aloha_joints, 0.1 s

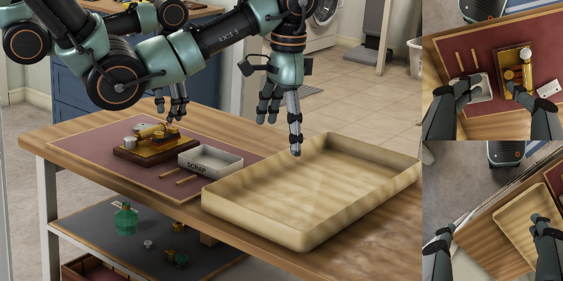R joints 30 -10 87 -10 -117 -89, 564 -184 257, 0 1 -100, 0 100 1, 126, tips 0 -75 146, 12 74 147, -12 74 147. L joints 6 6 99 6 -105 -70, 461 260 143, 0 0 -100, -32 95 1, 42, tips 0 33 146, 12 -26 147, -12 -26 147. Torso joints 889. Base. Camera 124 -1253 693, 26 89 -37, 96 -27 4
[0.113, 0.104, 1.723, 0.111, -1.827, -1.224, 0.33, 0.000, 0.033, 0.146, 0.012, -0.026, 0.147, -0.012, -0.026, 0.147, 0.526, -0.175, 1.516, -0.174, -2.034, -1.557, 1.00, 0.000, -0.075, 0.146, 0.012, 0.074, 0.147, -0.012, 0.074, 0.147, 0.889, 0.000, 0.000, 0.000]

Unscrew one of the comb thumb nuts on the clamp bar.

[0.102, 0.135, 1.719, 0.140, -1.811, -1.676, 0.24, 0.000, 0.024, 0.144, 0.012, -0.017, 0.145, -0.012, -0.017, 0.145, 0.526, -0.176, 1.516, -0.174, -2.034, -1.557, 1.00, 0.000, -0.075, 0.146, 0.012, 0.074, 0.147, -0.012, 0.074, 0.147, 0.889, 0.000, 0.000, 0.000]
